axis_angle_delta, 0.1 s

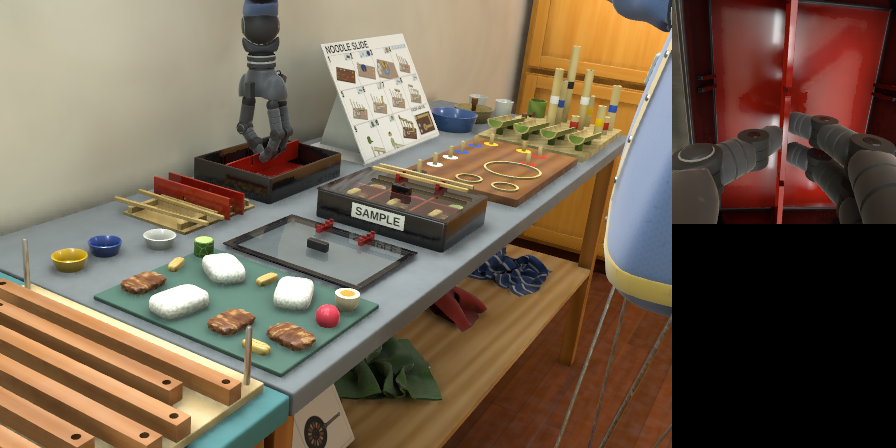R 888 -418 62, -8 -1 -100, -98 20 8, 0, tips 0 -11 176, 15 10 178, -15 11 178. Camera 196 1080 520, 30 -89 -35, -93 -35 8

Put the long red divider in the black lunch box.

position: 0.0 0.1 -0.5; gripper: 0.0; thumb: 0.0 1.7 -0.9; index: 0.0 -1.5 -0.6; middle: 0.0 -1.5 -0.6
